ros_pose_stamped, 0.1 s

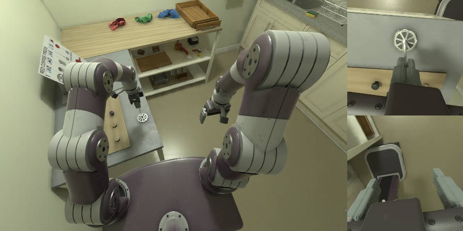R 309 -274 205, 0 0 -100, 0 -100 0, 94. L 510 80 151, -1 0 -100, -100 -4 1, 5. Base. Camera 9 -16 796, 51 -11 -85, -22 -98 0
right_pose: {position: {x: 0.3095, y: -0.2740, z: 0.2050}, orientation: {x: -1.000, y: 0.000, z: 0.001, w: 0.001}}
right_gripper: {position: 0.0940}
left_pose: {position: {x: 0.5101, y: 0.0796, z: 0.1509}, orientation: {x: 0.722, y: -0.692, z: -0.002, w: 0.003}}
left_gripper: {position: 0.0052}
base: {forward: 0.0000, left: 0.0000, turn_left: 0.000}

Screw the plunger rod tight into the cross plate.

right_pose: {position: {x: 0.3095, y: -0.2741, z: 0.2049}, orientation: {x: -1.000, y: 0.000, z: 0.001, w: 0.000}}
left_pose: {position: {x: 0.5101, y: 0.0793, z: 0.1491}, orientation: {x: 0.605, y: -0.796, z: -0.003, w: 0.003}}
left_gripper: {position: 0.0202}
base: {forward: 0.0000, left: 0.0001, turn_left: 0.000}
